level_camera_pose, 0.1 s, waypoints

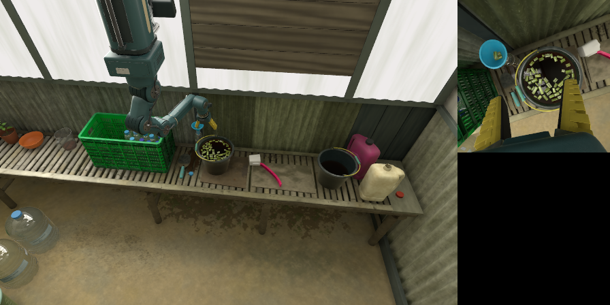R -146 1149 1320, 6 97 22, 98 -2 -19, 92. Base. Camera 1520, 0 72 69, 100 0 0
R464787580506597522598498481092 B500500500

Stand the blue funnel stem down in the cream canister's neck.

R455793588510593535597498476092
